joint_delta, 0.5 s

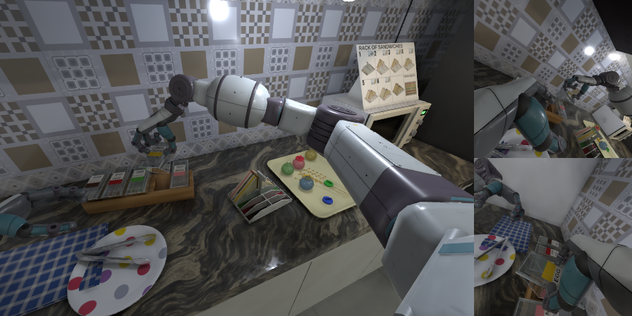R joints 101 44 -73 87 99 -62 -16, 803 -134 219, -6 10 -99, 56 83 5, 26, tips 24 25 134, 25 89 135, 9 56 78. L joints 42 38 -12 113 90 -57 42, 655 106 228, -19 -93 -31, -98 20 0, 82, tips 21 -7 153, 30 -109 155, 6 -110 154. Torso joints 500. Base. Head -34 35. Camera 176 -50 595, 68 -46 -57, -56 -83 0

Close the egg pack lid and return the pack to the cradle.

R515437494399534443341485t502522493i503480492m500500500 L499500500500500500500499t500500500i500500500m500499500 B500500500
